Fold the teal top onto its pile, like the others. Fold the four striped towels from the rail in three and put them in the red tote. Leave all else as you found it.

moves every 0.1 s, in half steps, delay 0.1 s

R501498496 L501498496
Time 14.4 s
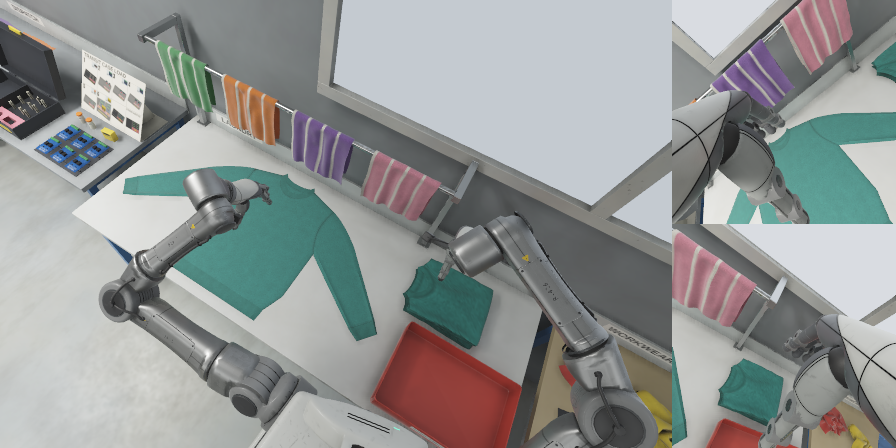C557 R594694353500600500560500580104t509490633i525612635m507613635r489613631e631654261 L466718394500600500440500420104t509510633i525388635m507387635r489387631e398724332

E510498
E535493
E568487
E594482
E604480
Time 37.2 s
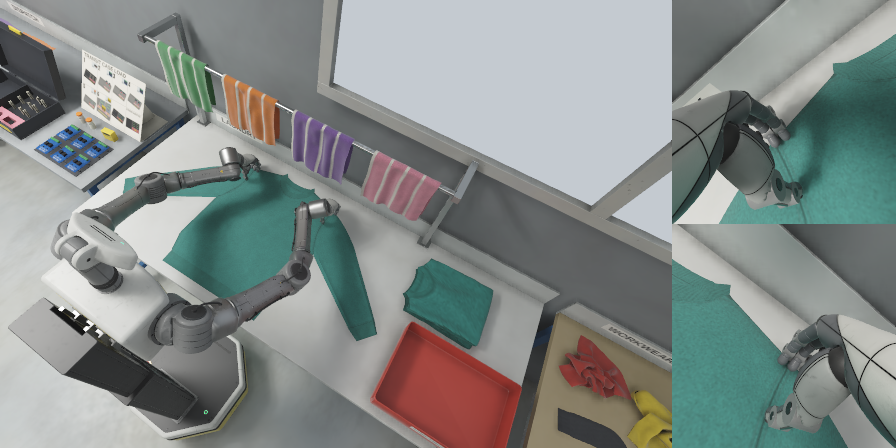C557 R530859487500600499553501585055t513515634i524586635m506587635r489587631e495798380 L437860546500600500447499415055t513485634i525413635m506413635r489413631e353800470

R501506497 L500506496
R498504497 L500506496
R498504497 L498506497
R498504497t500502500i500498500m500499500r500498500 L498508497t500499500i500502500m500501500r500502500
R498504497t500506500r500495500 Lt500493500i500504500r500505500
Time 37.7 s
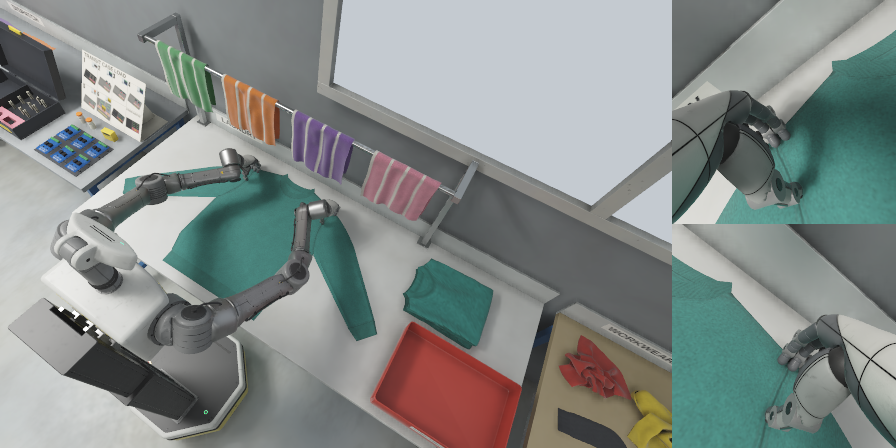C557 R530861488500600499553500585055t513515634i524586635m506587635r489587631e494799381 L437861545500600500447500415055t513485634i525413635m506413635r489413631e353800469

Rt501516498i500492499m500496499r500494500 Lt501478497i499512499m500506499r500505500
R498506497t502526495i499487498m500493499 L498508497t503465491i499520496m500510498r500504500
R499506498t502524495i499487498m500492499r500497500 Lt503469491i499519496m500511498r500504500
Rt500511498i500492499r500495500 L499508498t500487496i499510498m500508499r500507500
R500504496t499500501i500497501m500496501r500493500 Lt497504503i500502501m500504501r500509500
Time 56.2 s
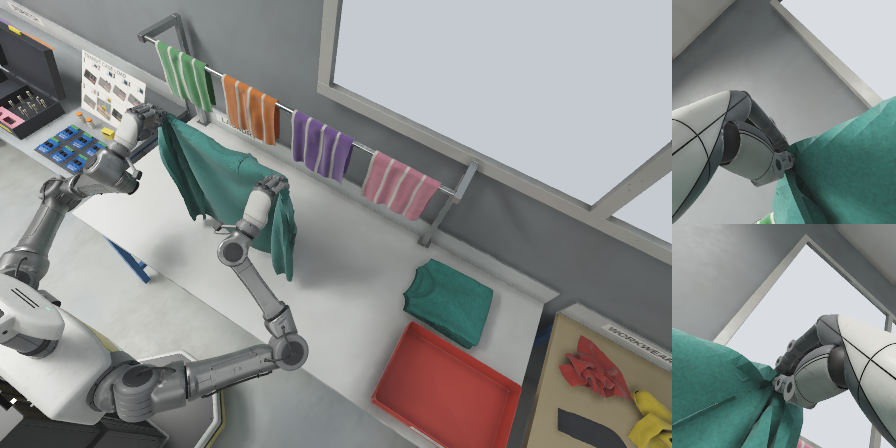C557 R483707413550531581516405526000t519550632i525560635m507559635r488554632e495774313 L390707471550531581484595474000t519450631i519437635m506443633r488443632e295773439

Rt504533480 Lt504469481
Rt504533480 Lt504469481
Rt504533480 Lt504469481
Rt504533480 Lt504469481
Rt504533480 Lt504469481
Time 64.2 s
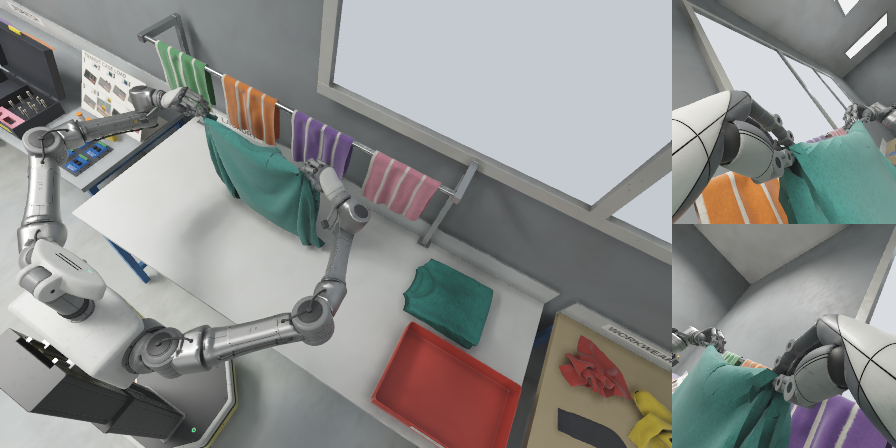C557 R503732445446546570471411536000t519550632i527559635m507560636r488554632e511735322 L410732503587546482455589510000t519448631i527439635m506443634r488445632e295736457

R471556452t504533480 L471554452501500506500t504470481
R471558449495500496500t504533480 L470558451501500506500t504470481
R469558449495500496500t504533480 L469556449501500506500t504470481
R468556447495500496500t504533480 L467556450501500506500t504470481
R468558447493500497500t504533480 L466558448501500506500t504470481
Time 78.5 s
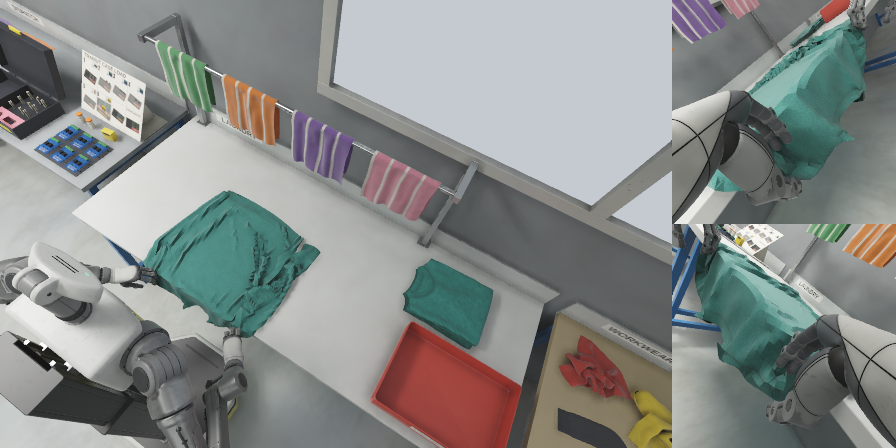C557 R439871341493593537483463591044t514521634i525581635m507581635r488581631e455802220 L345870400536593510411537474044t514479634i525419635m507419635r488418631e229803362

hold
hold
hold
R505486490500502500500t500498500i500502500m500502500r500502500 L488486500502498499500t500502500i500498500m500498500r500498500
R510472478500504500500t500499500 L476472498t500501500i500499500m500499500r500499500
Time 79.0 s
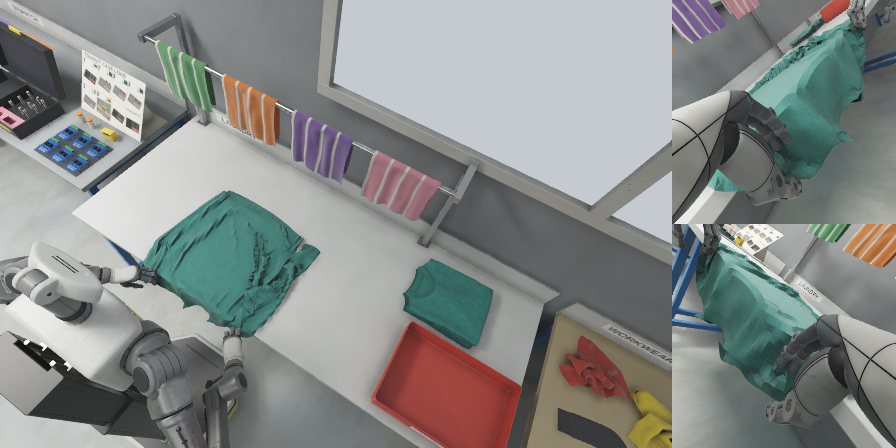C557 R439871341493593537483463591045t514520634i525581635m507581635r488581631e455802220 L345870400536593510411537474044t514479634i525419635m507419635r488418631e229803362

R512460469502504499500t499497500i500503500m500503500r500504500 L466462498500498500500t499503500i500497500m500497500r500497500
R513460468 L466460498500496500500
R509474480499502498500 L478474499e486464492
Rm500501500 L494492501i500499500e494484509
Le498494515
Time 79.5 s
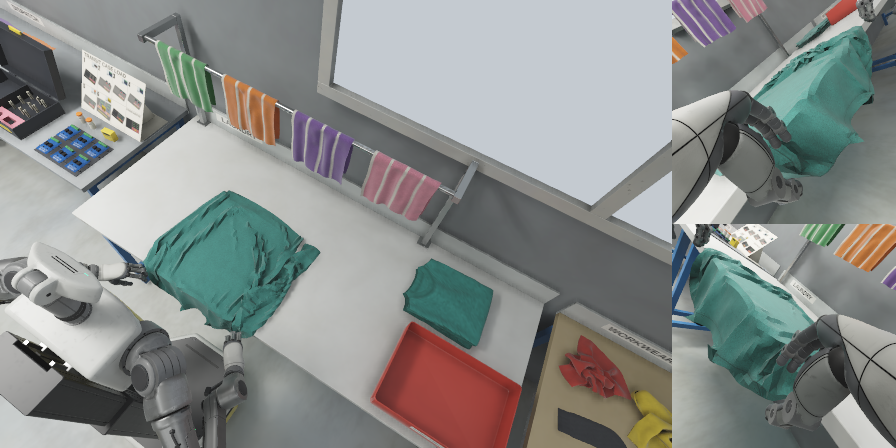C557 R442862334495593537485462591051t513517634i525584635m507584636r488585631e453791215 L337862400536593511412538472051t513482634i525416635m507415635r488415631e224792358

hold
Le498496513
hold
Le498496515
hold
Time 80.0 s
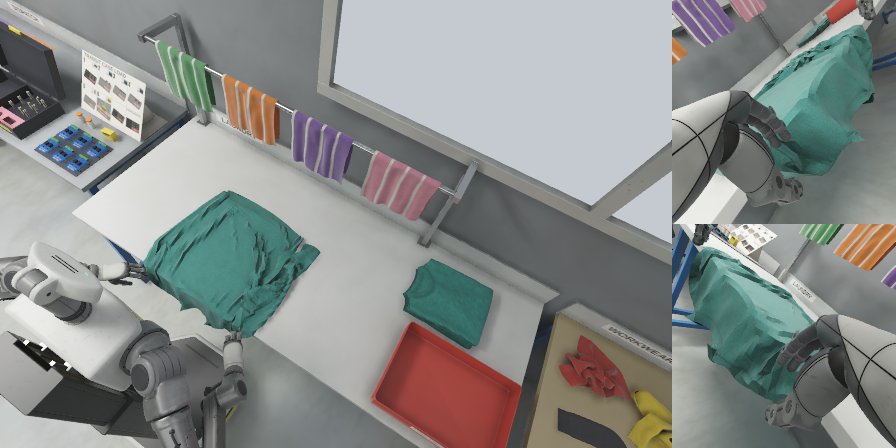C557 R442862335495593537486463592051t513517634i525584635m507585636r488586631e453791214 L337862400536593512412537472051t513483634i525415635m507415635r488415631e224791361

hold
Le500498507
hold
L500500500
hold
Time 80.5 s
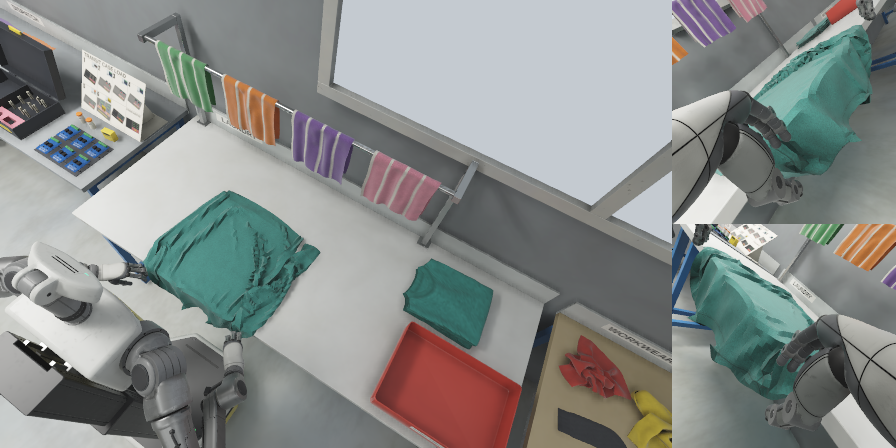C557 R442862335495593537486463592051t513517634i525584635m507585636r488586631e453791214 L337862400536593512411537472051t513483634i525415635m507415635r488415631e223790364

Le504506488
Le501502497
Le500498507
Le523550415
Le538574371
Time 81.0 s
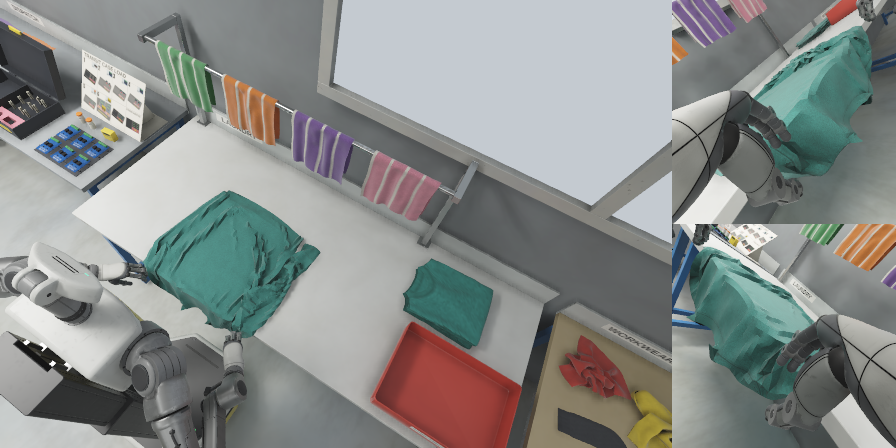C557 R442862334495593537486463592051t513517634i525584635m507585636r488586631e453791214 L338862400536593512412538472051t513483634i525415635m507415635r488415631e223790363

Le552582358
Le558572387
Le559562412
Le568562416
Le579560421
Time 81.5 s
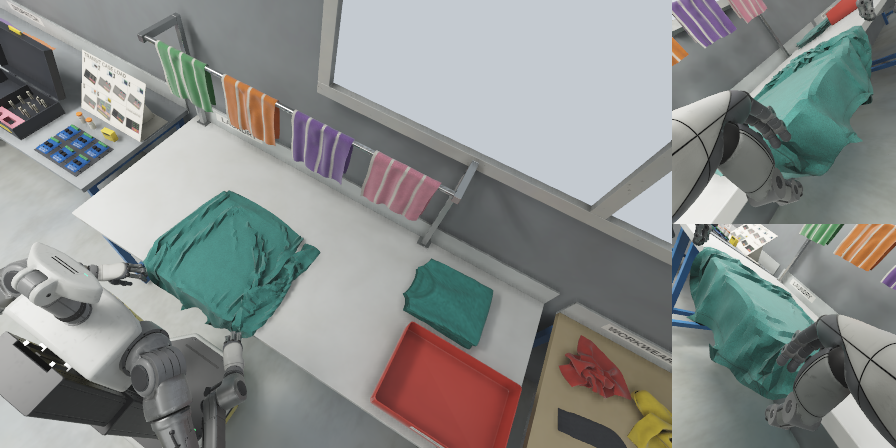C557 R442862334495593537486463592051t513517634i525584635m507585636r488586631e453791214 L338862400536593512412538472051t513483634i525415635m507415635r488415631e236808334

Le585560429
Le584554442
R501500502e508498502
Re512494504 Le518510491
Re512496504
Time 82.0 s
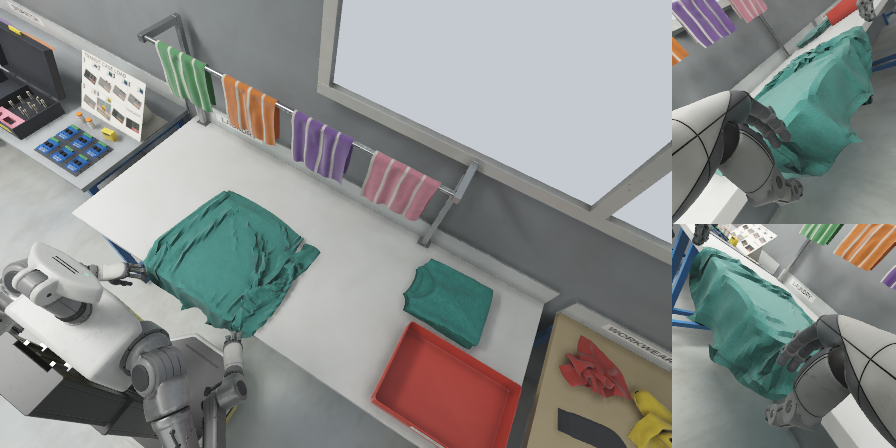C557 R442862334495593537486463592051t513517634i525584635m507585636r488586631e453791215 L338862400536593512412538472051t513483634i525415635m507415635r488415631e254822317

Re511496503
hold
Re509498504
hold
hold
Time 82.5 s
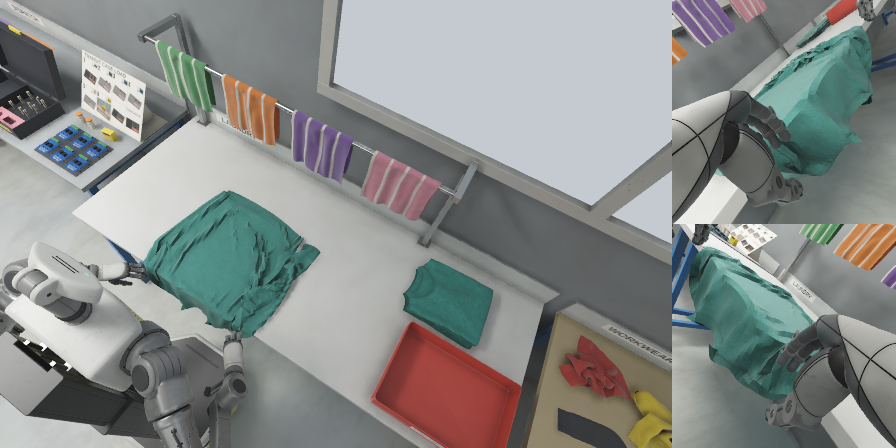C557 R442862335495593537486463592051t513517634i525584635m507585636r488586631e456790216 L338862400536593511412538472051t513483634i525415635m507415635r488415631e255822317

hold
hold
hold
Re501500502
Re501500502
Re501500502
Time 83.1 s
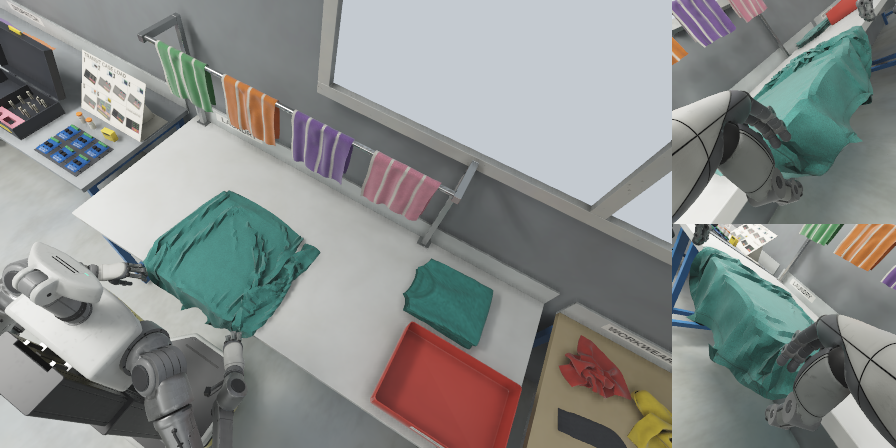C557 R442862335495593537486463592051t513517634i525584635m507585636r488586631e456790216 L338862400536593511412537472051t513483634i525415635m507415635r488415631e255822317

Re498502501
Re397564481
Re462526491
Re490510499
Re496500498
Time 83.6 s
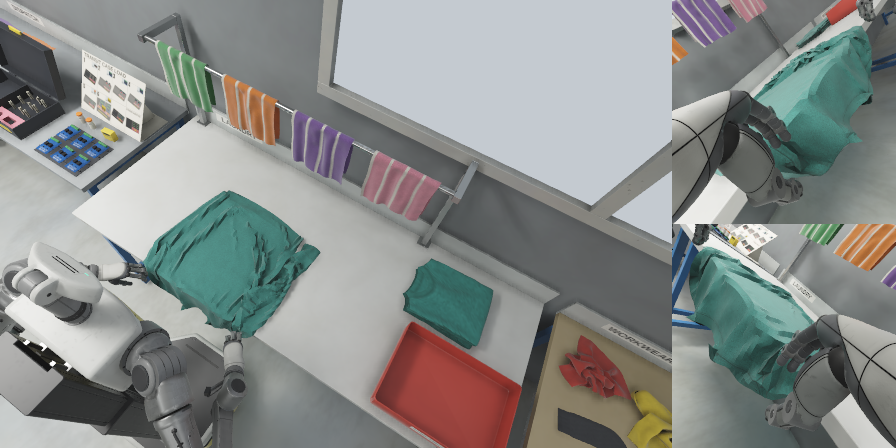C557 R442862335495593537486463592051t513517634i525584635m507585636r488586631e456790216 L338862400536593511412538472051t513483634i525415635m507415635r488415631e255822317

Re491502496
Re490502495
Re493502497
Re493502497
Re493502497
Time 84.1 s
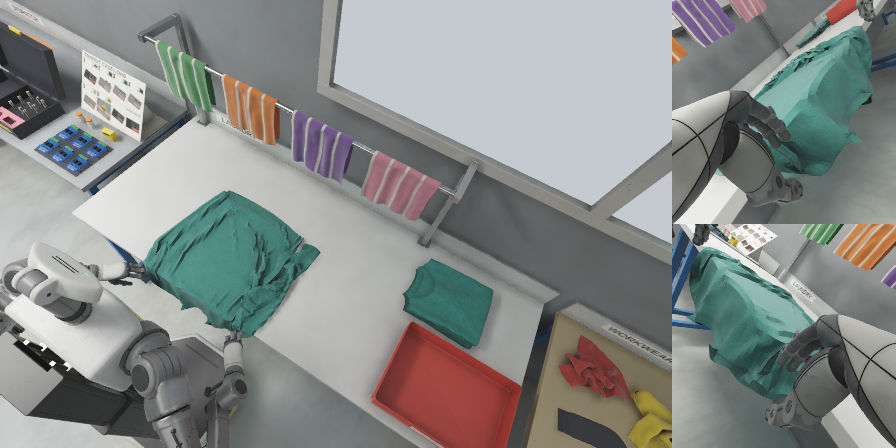C557 R442862334495593537486463592051t513517634i525584635m507585636r488586631e455790215 L338862400536593511412538472051t513483634i525415635m507415635r488415631e255822317

R504490495t500498500i500502500m500502500r500502500e493490493 L493490504t500502500i500498500m500498500r500498500
R512470485500502500500e490468483 L481472507500498500500
R521452480500504500500i500502500e491448477 L471454511500496500500
R527442483500506500500e498440482 L471442518500496500500
R534436491e513434490 L475436527500496500500
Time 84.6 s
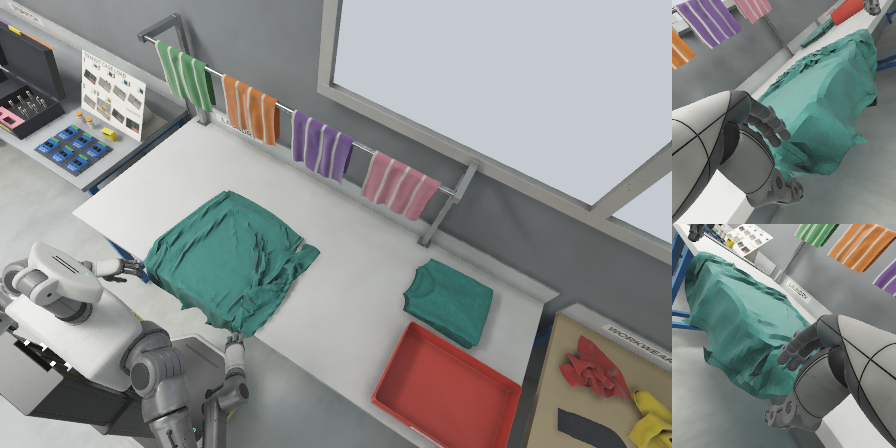C557 R445855331495593537487462592055t513515634i525586635m507587636r488587631e453784212 L333855401535593512412537471055t513484634i525414635m507413635r488413631e252819318

R538430498497504499500 L479432534
R543426502497504499500e534422505 L480426540498496501500
R546424507499506498500e534424510 L483424545499496503500
R547424511499506498500e525436510 L487424548499496503500
R546430514497504499500e491502496 L493428549501494502500
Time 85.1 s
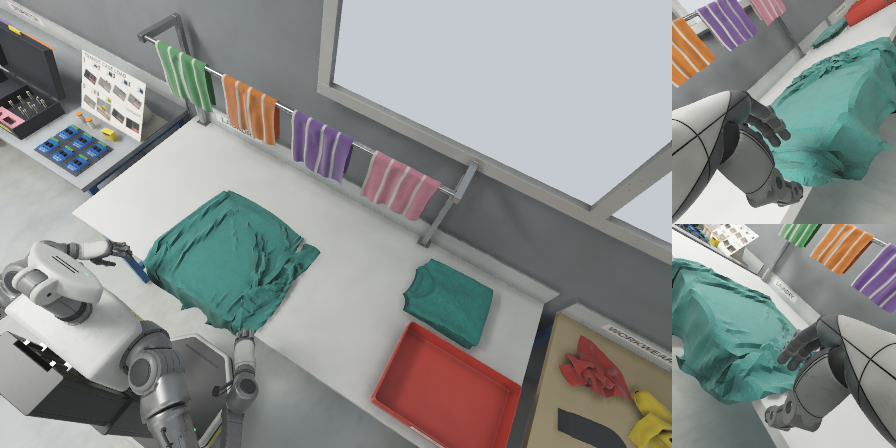C557 R457835331497593536491464593055t513515634i525586635m507587636r488587631e460764212 L328836411534593513413536468055t513485634i525414635m507413635r488413631e242815330

R545438517497504499500e461570486 L495436550501494502500
R553452514493508500500e444640490 L499446548501494502500
R555462520493510500500e454692521 L504456549499494503500
R548466536496510500500e478722567 L512466554499492503500
R551472549494512501500e505730623 L523474564498490504500e499504599
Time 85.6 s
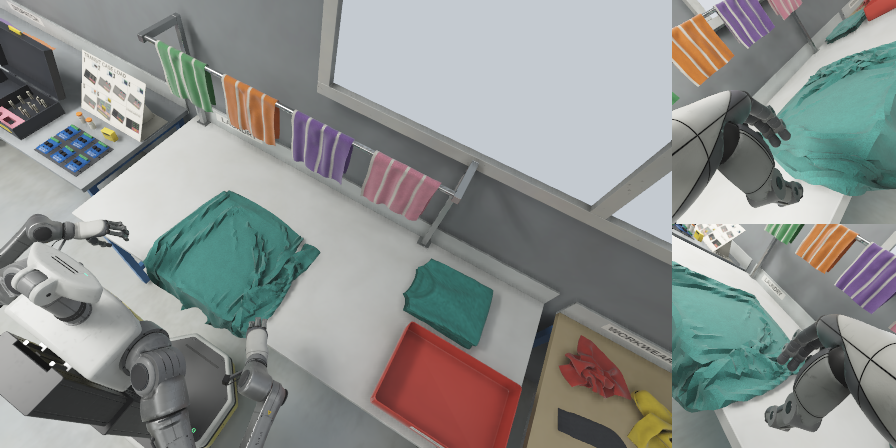C557 R468821336499594534495466594055t513515634i525587635m507587636r488588631e452785212 L327821424531594514414534463055t513485634i525413635m507413635r488413631e233811352

R555474563492514502500e556642623 L532476574498486504500e509506614
R559476574492516502500e602542597 L538478585497484507500e513496628
R562478579491516501500e614500587 L540478588497484507500e522492632
R562478579493516500500e599512601 L541480590497484507500e579560625
R562480579493516500500e566564647 L543480589499484505500e646622617
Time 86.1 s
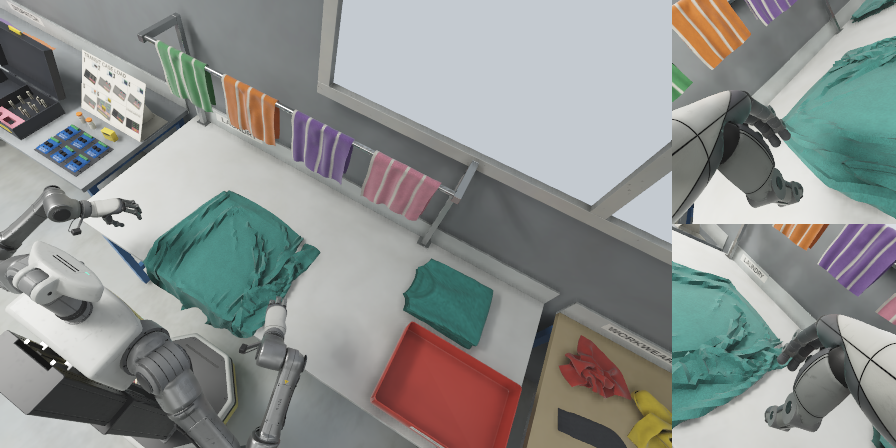C557 R483815353502596528508472596055t513515634i525587635m507587636r488588631e468814239 L336815445524596514417528451055t513485634i525413635m507413635r488413631e236810384

R561482580493518500500e537596686 L546482587497484507500e675618613
R558482584493518500500e525578691 L548482586495484508500e661572606
R556482580491516501500e525540668 L547484584495484508500e633532595
R549484573493514500500e523514638 L543486577497486507500e606510578
R544486564495514499500e521500607 L536486567500488507500e583498562
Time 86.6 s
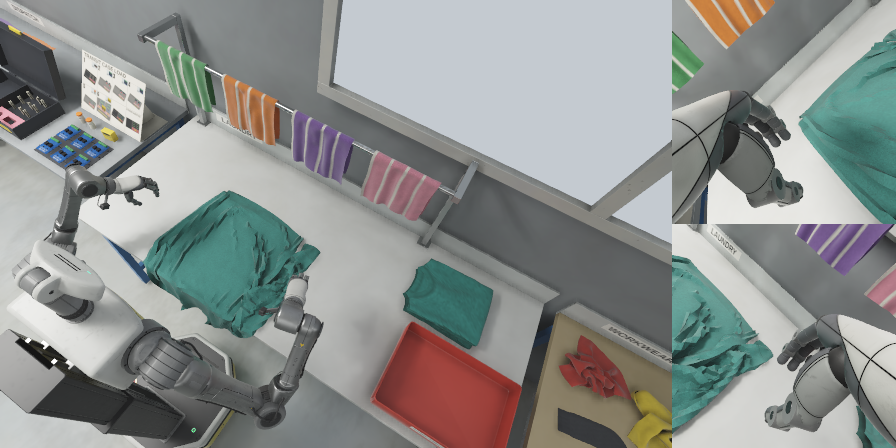C557 R500811375503598520522479595055t513515634i525587635m507587636r488588631e480830281 L348811469517598512424521438055t513485634i525413635m507413635r488413631e274831412

R536488551495512499500e516494579 L530488552499490505500e561492547
R526490538496508498500e512494558 L521492539500492504500e543492532
R513494520 L510496520
L502498503
hold
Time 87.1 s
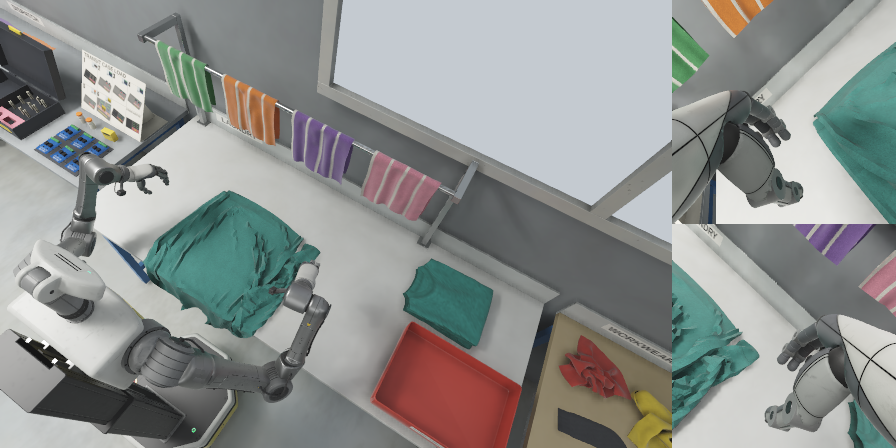C557 R507810385505598516529483594055t513515634i525587635m507587636r488588631e484829300 L354809480512599512428517433055t513485634i525413635m507413635r488413631e288830424

hold
hold
hold
L502498499
L510496496502506499500
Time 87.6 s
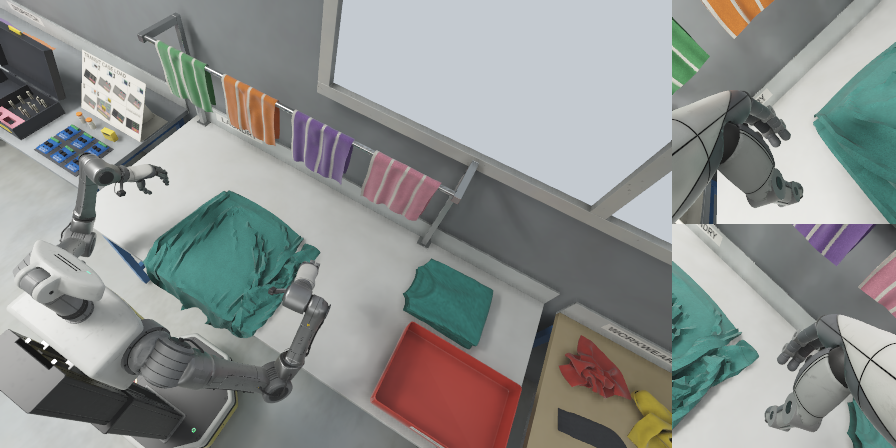C557 R507810385506598517529482594055t513515634i525587635m507587636r488588631e484829300 L354809480512598513428518433055t513485634i525413635m507413635r488413631e288830424

L525492492505514497500e501496506
L544488487507522493500e499490510
L561484481511532491500e499486514
L578480474513540487500e499484517
L590476464513546483500e498480520
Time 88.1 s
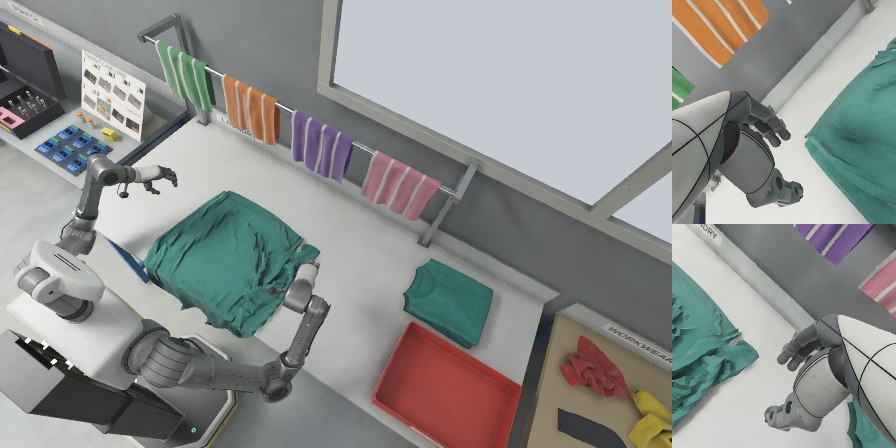C557 R507809385506598517529482594055t513515634i525587635m507587636r488588631e484829300 L366807477519597516417525449055t513485634i525413635m507413635r488413631e288828426

L597474452512550478500e497478523
L601472443509552473500e499476524
L601470436505552466500e496474524
L597470436500548462500e496470524
R499498498 L589472443494540459500e494468525
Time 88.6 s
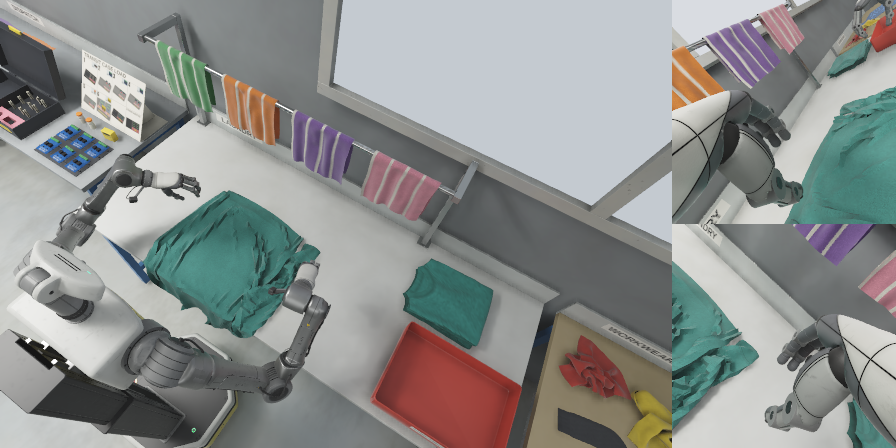C557 R507810385506598517529482594055t513515634i525587635m507587636r488588631e484829300 L393800463546588509412547492055t513485634i525413635m507413635r488413631e287821432

L581474455487528459500e496468524
L571478475479516459500e496470521
L563478496469502458500e499476517
L555480518461486459500e502488511
L550476535451474458500e510506501
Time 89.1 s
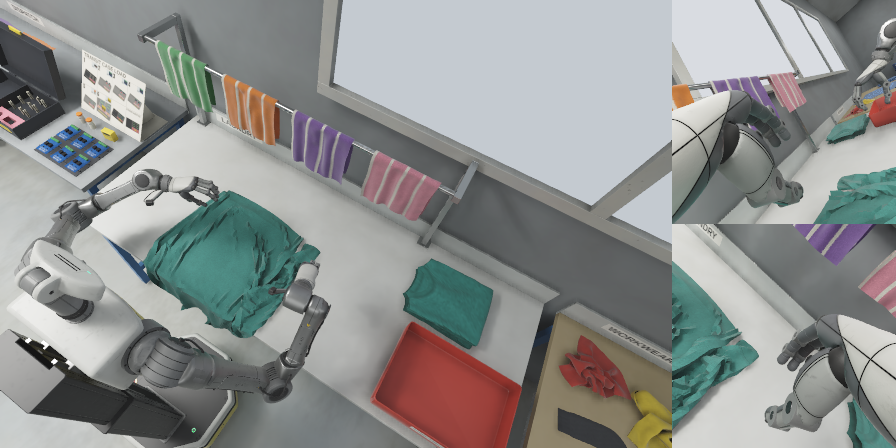C557 R507810385506598517529482594055t513515634i525587635m507587636r488588631e484829300 L414792455574566486433574494055t513485634i525413635m507413635r488413631e285812439

L541472548442464458500e519522493
L532474556437458461500e526534484
L522480559435454470500e532538483
L516500561440452483500e535532488
L509512560451454497500e533520496
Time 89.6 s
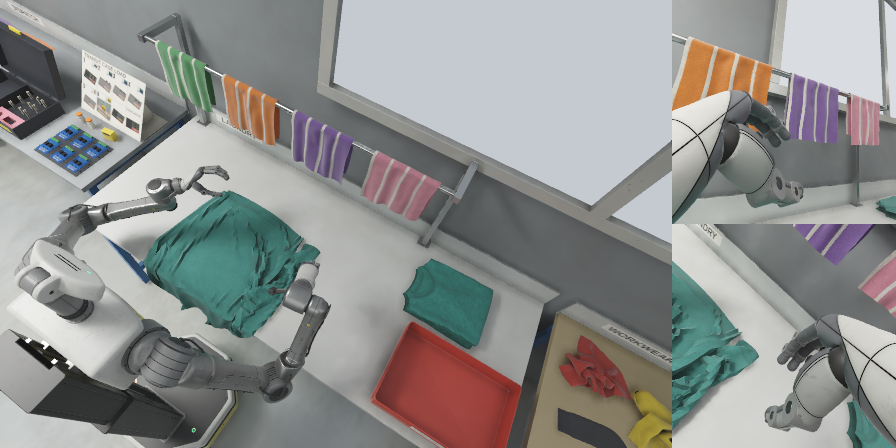C557 R507809385506598517529482594055t513515634i525587635m507587636r488588631e484829300 L424785469594532489469570435055t513485634i525413635m507413635r488413631e289815438

L503532555464458515500e527504507
L497550544477462535500e522486517
L488562533486470551500e517472527
L479570522494478562500e510460531
L467574511498486569500e506454534
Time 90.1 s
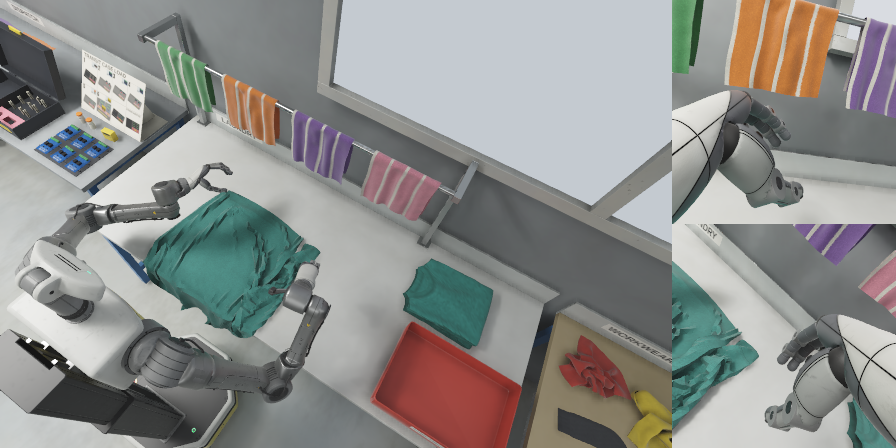C557 R507810385506598517529482594055t513515634i525587635m507587636r488588631e484829300 L423798483583555509480545413055t513485634i525413635m507413635r488413631e295814441

L456572501500494573500e505450532
L447566495499500571500e504452530
L444556490499506567500e504456526
L444546485497508560500e506462522
L447536486497508553500e505464520
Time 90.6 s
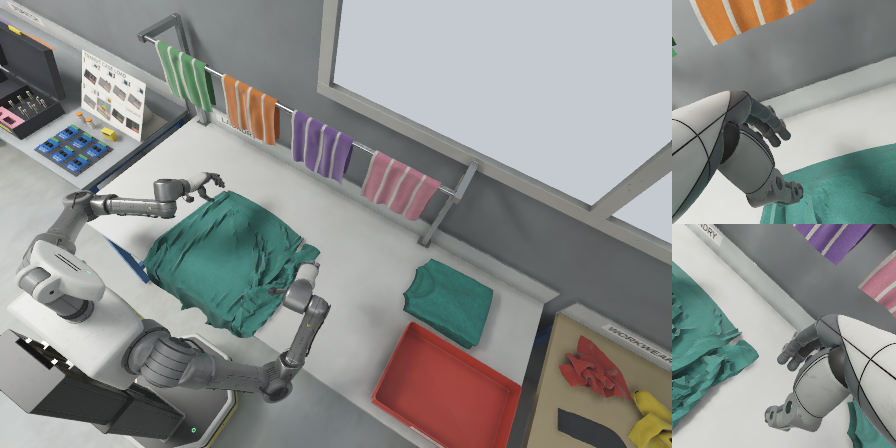C557 R507810385506598517529482594055t513515634i525587635m507587636r488588631e484829300 L409818482536593511459526413055t513485634i525413635m507413635r488413631e295804448

L453526484497508544500e505470516
L462516488498508534500e505478511
L475510490497506523500
L486504492498504513500
L493500497
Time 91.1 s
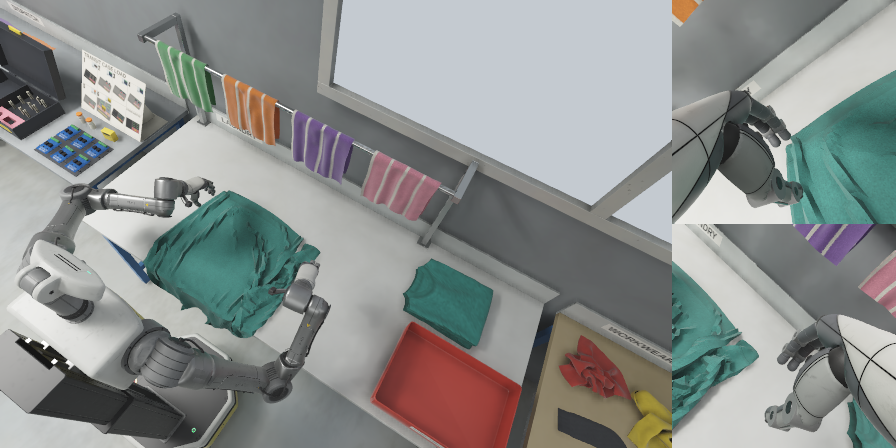C557 R507810385506598517529482594055t513515634i525587635m507587636r488588631e484829300 L398824479506600508448510415055t513485634i525413635m507413635r488413631e295797451

hold
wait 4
L498496497
hold
hold
hold
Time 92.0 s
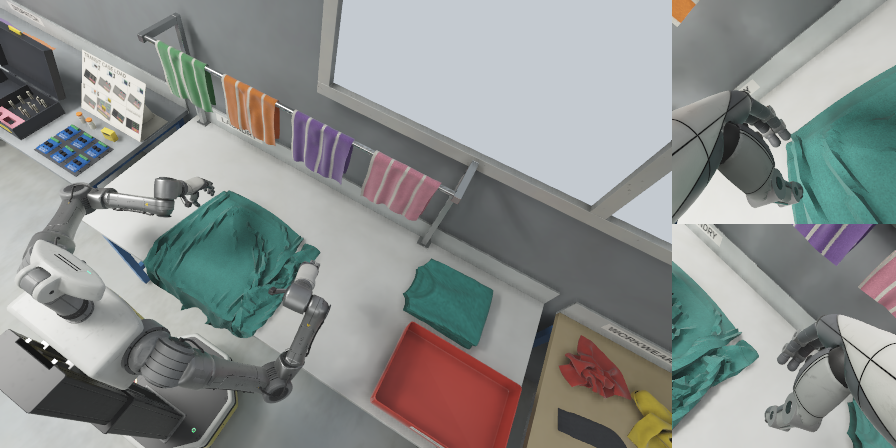C557 R507810385506598517529482594055t513515634i525587635m507587636r488588631e484829300 L398824479505600508447509416055t513485634i525413635m507413635r488413631e294796451

hold
R496496500500496500500
R489496505501488497500
R485494509502480496500
R480492513502474496500
R473488514504466495500e510492505
R470486516507458493500e513488502
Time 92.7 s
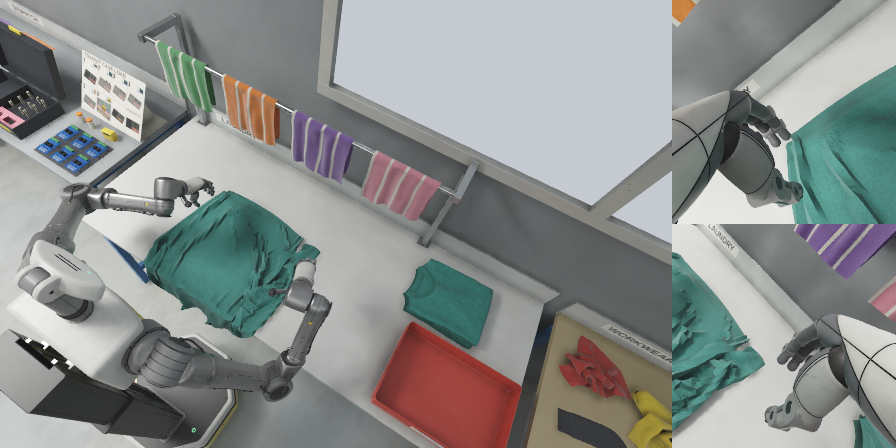C557 R504809387505598518516481597055t513515634i525587635m507587636r488588631e485829301 L398824479505600508447509416055t513485634i525413635m507413635r488413631e294796451

R467482518511452491500e512488504
R463476520515448491500e511488507
R457470526523444491500e512486509
R449460539531446490500e514484503
R437454550540458492500e515484498
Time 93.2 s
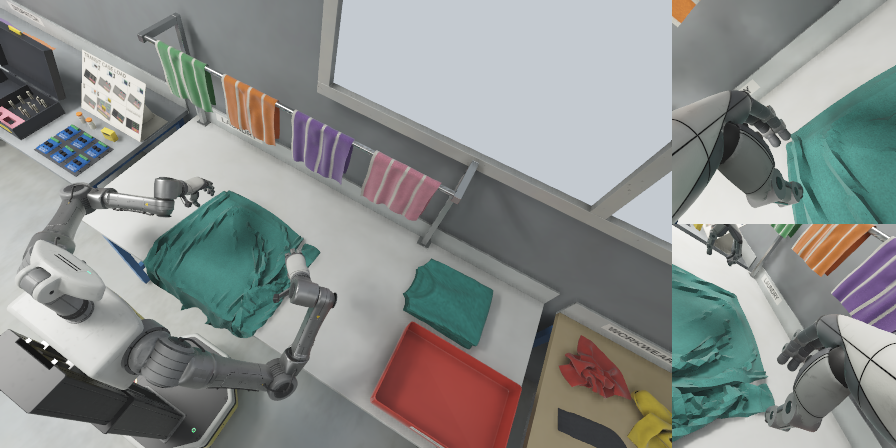C557 R495803393503595532470471591055t513515634i525587635m507587636r488588631e488825302 L398824479505600508447509416055t513485634i525413635m507413635r488413631e294796451

R430452557542470496500e514486492
R426452555544478499500e513488490
R423450550545482505500e509488488
R420452542544486511500e509488485
R424452537542490514500e509488485
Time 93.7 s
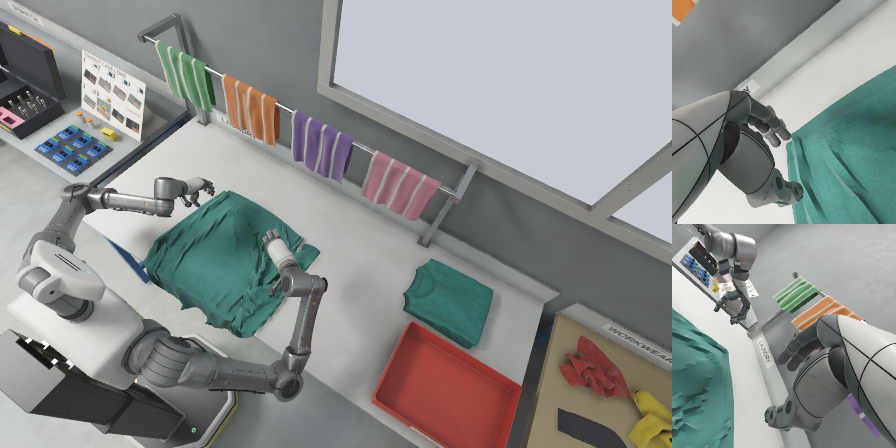C557 R477790409494577563447444563055t513515634i525587635m507587636r488588631e493820299 L398824479505600508447509416055t513485634i525413635m507413635r488413631e295796451

R432456530540494520500e508488486
R444462527538500524500e507488484
R458470523533506527500e507488484
R472480519528514530500e507490484
R486494516520522532500e506490482
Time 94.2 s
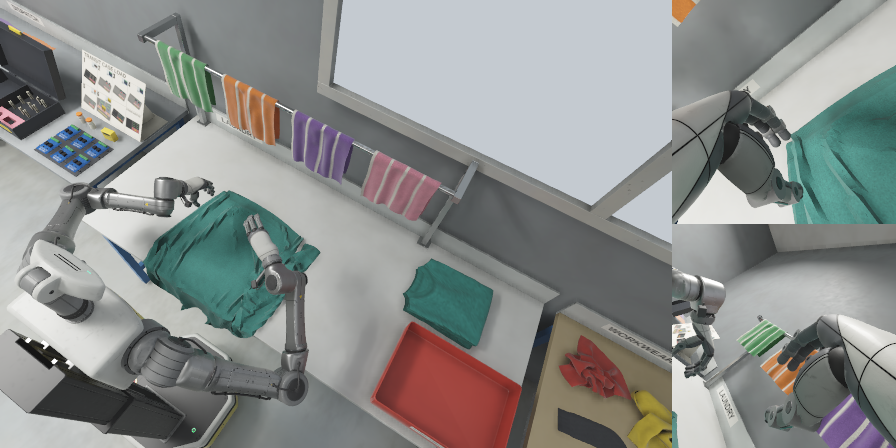C557 R460779418481550584457419539055t513515634i525587635m507587636r488588631e496815294 L398824479505600508447509416055t513485634i525413635m507413635r488413631e294796451

R496508509512528535500
R508524502506532534500e503492482
R521540496499538533500e500498481
R534560491492544533500e502492480
R542576481486546527500e506484480
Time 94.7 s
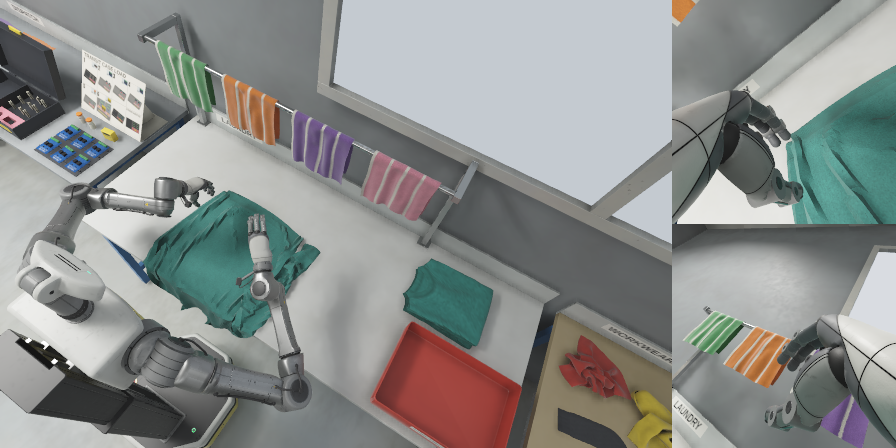C557 R462782421492538592494408538055t513515634i525587635m507587636r488588631e499810288 L398824479505600508447509416055t513485634i525413635m507413635r488413631e295796451

R550592467480550524500e508480479
R555606452470552520500e508478479
R559610443466554516500e508480486
R565594460460552515500e511486514
R561558505461540517500
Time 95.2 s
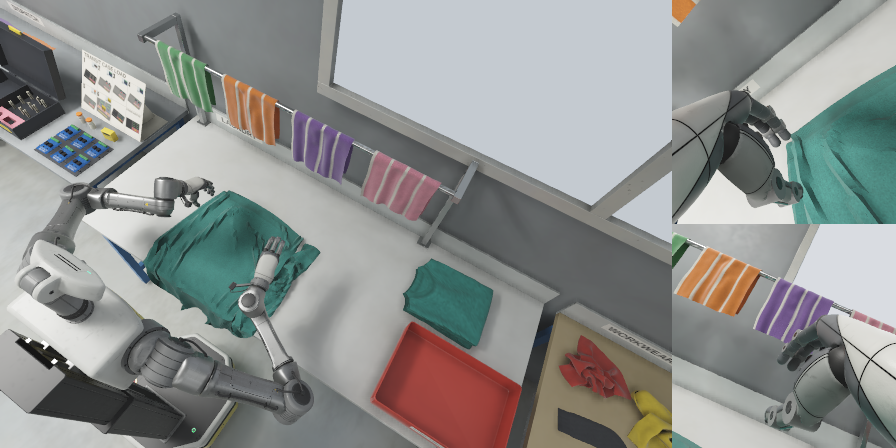C557 R477808411521557580533419549055t513515634i525587635m507587636r488588631e500806282 L398824479505600508447509416055t513485634i525413635m507413635r488413631e294796451

R546530540462526519500
R528518549464516517500e509502584
R510516543465510516500e505502581
R497512537466506516500e504496580
R488510531466500514500e504490575
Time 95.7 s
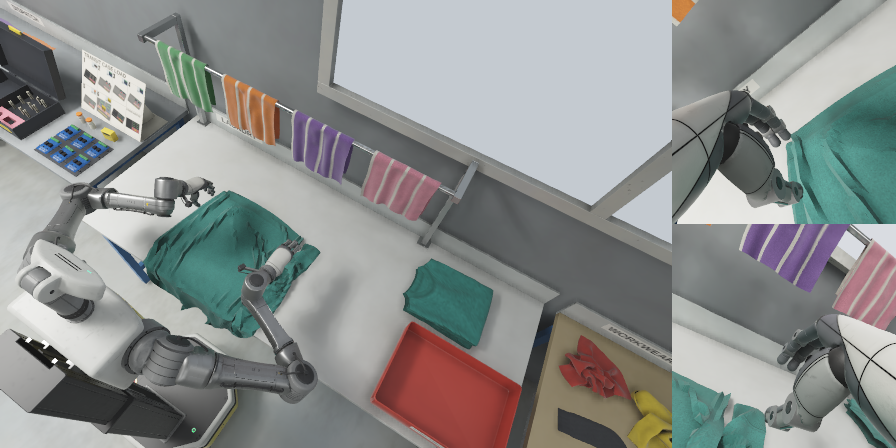C557 R488820417524583551556445562055t513515634i525587635m507587636r488588631e503805298 L398824479505600508447509416055t513485634i525413635m507413635r488413631e295796451

R481508526468496513500e501488567
R476508522470494512500e501488563
R473504517471492511500e499486557
R471504513475490508500e500488549
R472500508478490506500e498488543
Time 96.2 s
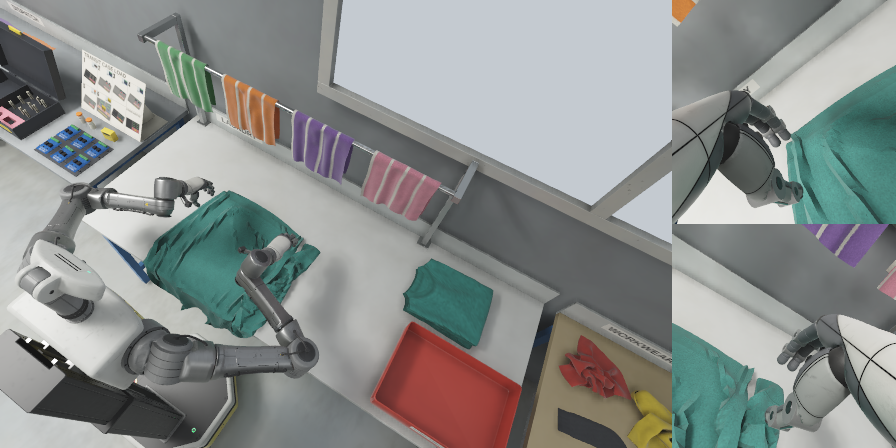C557 R483824423512596525559473576055t513515634i525587635m507587636r488588631e504802315 L398824479505600508447509416055t513485634i525413635m507413635r488413631e294796451

R474500504481492507500e497490537
R479498504484492505500e498490532
R482496502488492503500e498492524
R488496500492494502500
R493496500497498502500 L499498498
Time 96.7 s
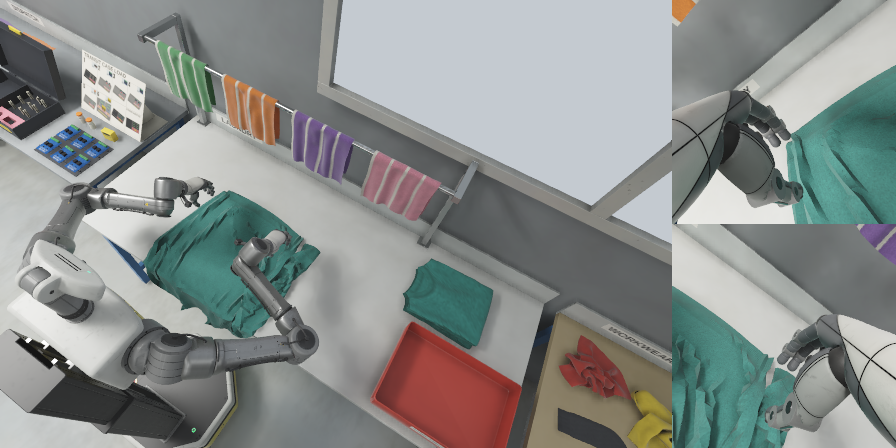C557 R477825425506599509553489584055t513515634i525587635m507587636r488588631e503799323 L398824479505600508447509416055t513485634i525413635m507413635r488413631e294796451

R496498498498500501500
hold
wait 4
R498498497
hold
hold
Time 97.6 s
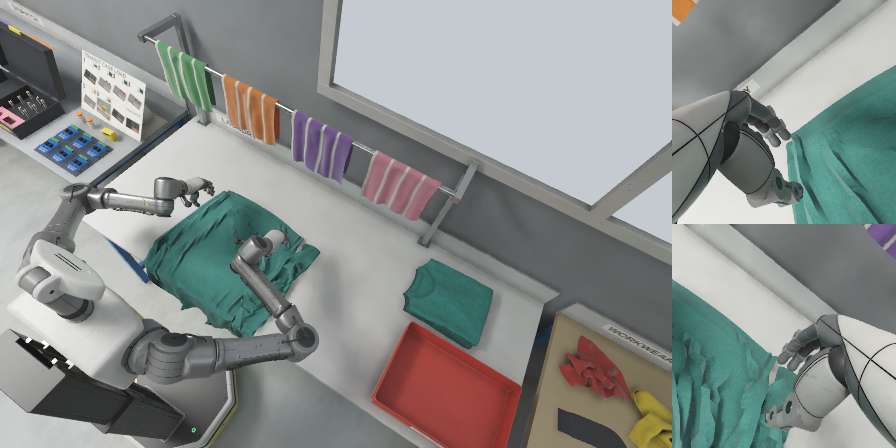C557 R476824425505600507553491584055t513515634i525587635m507587636r488588631e503799324 L398824479505600508447509416055t513485634i525413635m507413635r488413631e294796451

hold
B503500500
B512500500
B525500500
B536501500
B542501500
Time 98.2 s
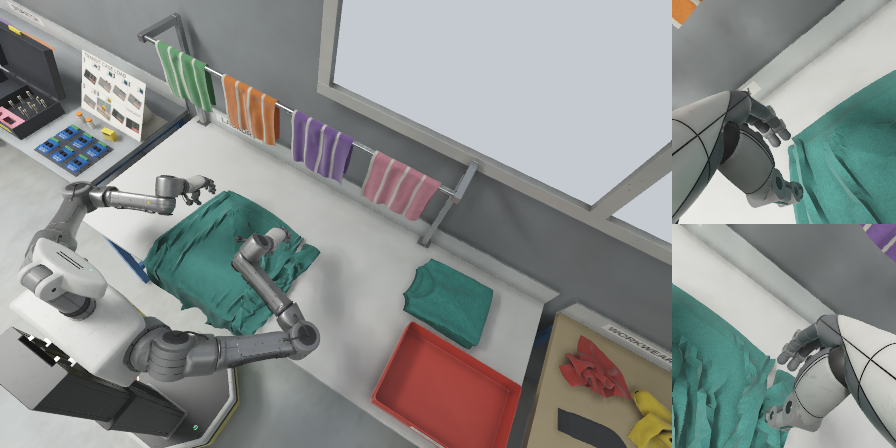C557 R478824428505600508553491584055t513515634i525587635m507587636r488588631e506799329 L400824483505600508447510416055t513485634i525413635m507413635r488413631e297796455

B543501500
B540500500
B533500500
R498494492 B522500500
hold
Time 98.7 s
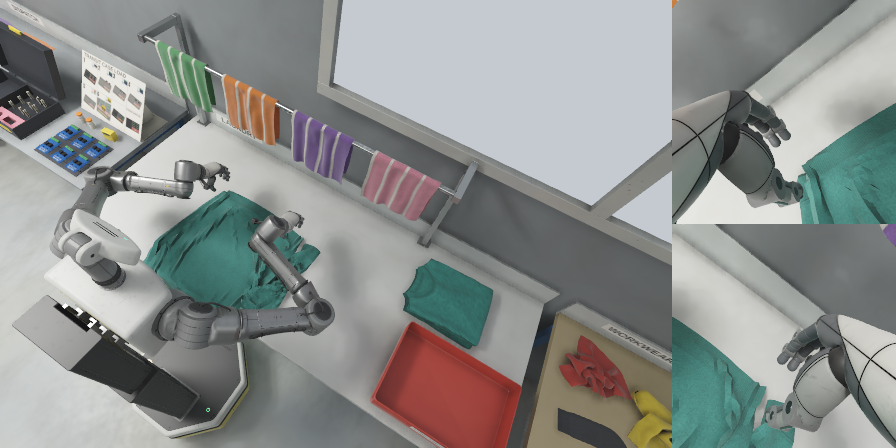C557 R489825447504600507553492585055t513515634i525587635m507587636r488588631e517799346 L411825502505600507447509416055t513485634i525413635m507413635r488413631e308796473

hold
hold
hold
hold
hold
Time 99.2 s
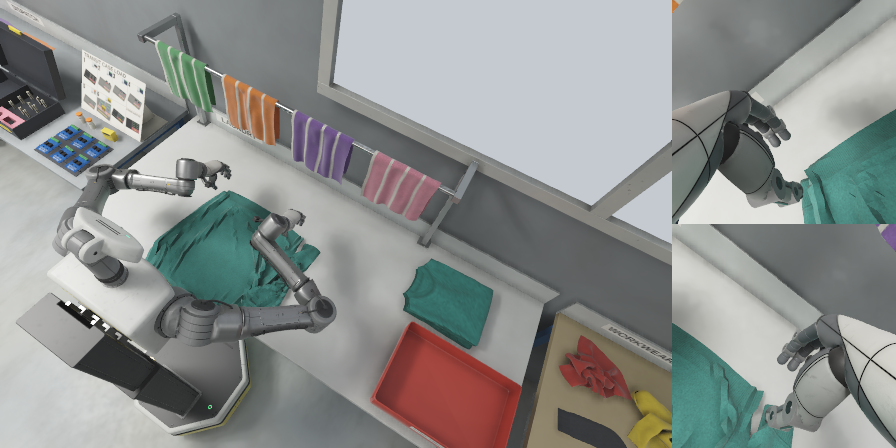C557 R490824448505600508553491584055t513515634i525587635m507587636r488588631e518799348 L412824503505600508447509416055t513485634i525413635m507413635r488413631e309796475

hold
hold
hold
hold
R500502500 L500502500
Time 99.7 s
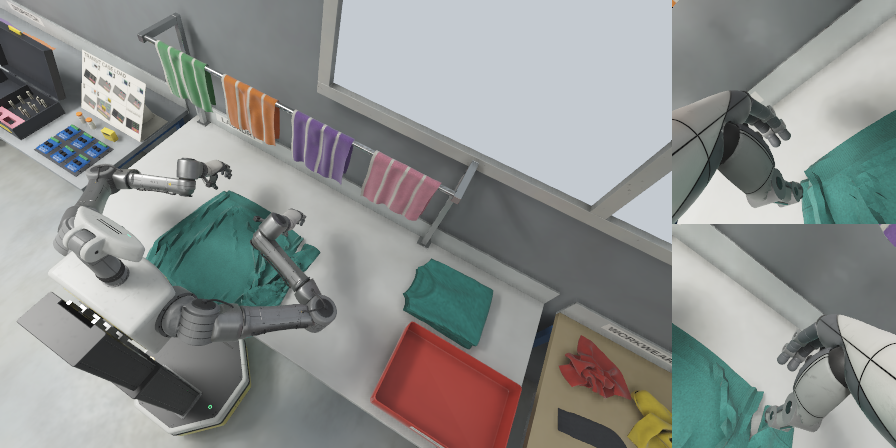C557 R490824449505600507553491584055t513515634i525587635m507587636r488588631e518799348 L412824503505600508447509416055t513485634i525413635m507413635r488413631e309796475

R502516503498500501500 L505516504498500501500
R505534509 L508534509497500502500
R508550514497500502500 L512550512497500502500
R509558515495500503500 L514558515497500502500
R509560515495500503500 L515560517497500502500
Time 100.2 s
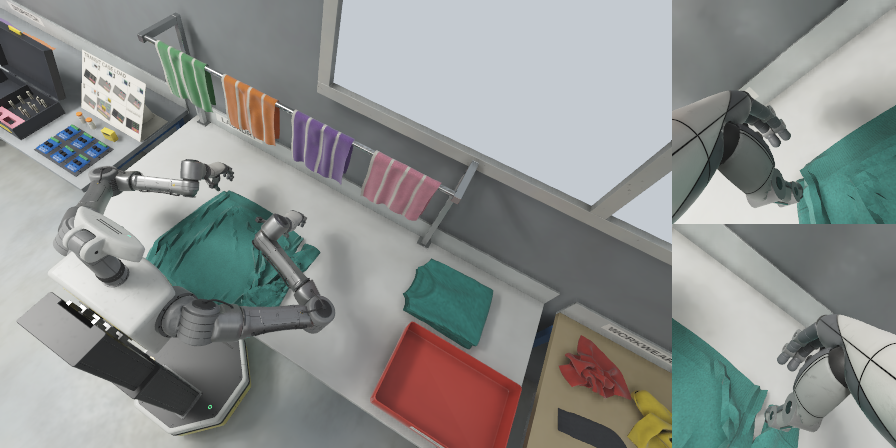C557 R492831451504600505553493585055t513515634i525587635m507587636r488588631e517802349 L414831505503600505447506416055t513485634i525413635m507413635r488413631e311799474

R511560514497500502500 L515560517497500502500
R511558514497500502500 L514558515497500502500
R510554513498500504500e490514506 L513554513497500502500
R506544510 L509544511497500502500
R504532507498500501500 L507532507
